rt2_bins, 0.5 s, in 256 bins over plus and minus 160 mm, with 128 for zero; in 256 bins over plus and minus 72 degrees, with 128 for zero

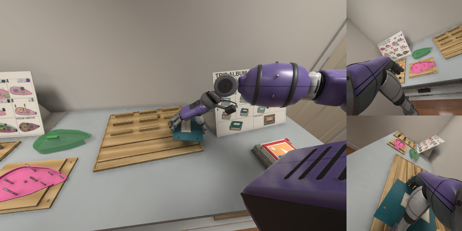R 447 -262 93, -1 2 -100, 53 85 1, 96, tips 16 -17 120, 21 112 120, 4 112 121, -12 111 119. L 291 380 362, 0 0 -100, -100 0 0, 96, tips 15 12 123, 21 -106 124, 4 -106 125, -13 -107 122. Base. Head -29 39. Camera 177 -42 450, 68 -38 -63, -49 -87 0

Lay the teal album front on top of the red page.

0 52 83 133 129 128 97 0 128 128 128 128 128 128 128 128 128 128 128 128 128 128 128 128 128 128 0 128 128 128 128 128 128 128 128 128 128 128 128 128 128 128 128 128
